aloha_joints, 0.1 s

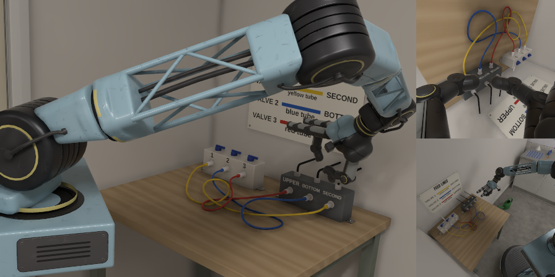R joints 34 63 64 89 -13 53 -93, 770 219 201, -13 67 -73, -29 68 67, 17, tips 0 -22 158, 30 125 157, 0 19 160, -30 123 159. Torso joints 594. Base. Camera 12 -928 629, 35 90 -27, 94 -34 6
[0.602, 1.104, 1.112, 1.547, -0.230, 0.921, -1.620, 0.11, 0.000, -0.022, 0.158, 0.030, 0.125, 0.157, 0.000, 0.019, 0.160, -0.030, 0.123, 0.159, 0.594, 0.000, 0.000, 0.000]

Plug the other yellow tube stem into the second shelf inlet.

[0.711, 1.018, 1.163, 1.707, -0.217, 0.797, -1.610, 0.12, 0.000, -0.022, 0.157, 0.030, 0.124, 0.158, 0.000, 0.019, 0.160, -0.030, 0.125, 0.157, 0.594, 0.000, 0.000, 0.000]
